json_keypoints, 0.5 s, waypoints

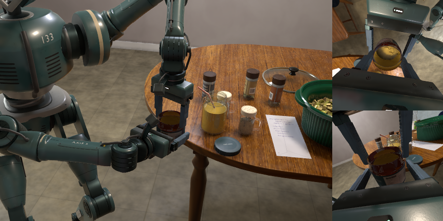R 413 305 103, -43 88 -18, 90 44 0, 100. L 415 306 146, 0 0 -100, -92 -38 0, 74. Camera 1099 -129 674, -72 44 -53, 51 86 3
{"right": {"points": [464.9, 199.0, 124.8, 358.9, 278.4, 103.2, 466.6, 331.3, 102.9]}, "left": {"points": [415.4, 305.5, 266.4, 371.7, 287.7, 146.5, 458.3, 323.4, 146.3]}}

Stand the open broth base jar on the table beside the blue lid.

{"right": {"points": [468.9, 191.4, 124.4, 358.4, 268.6, 103.0, 475.1, 325.9, 102.5]}, "left": {"points": [411.0, 319.4, 267.1, 371.6, 303.4, 147.2, 449.6, 335.6, 146.9]}}
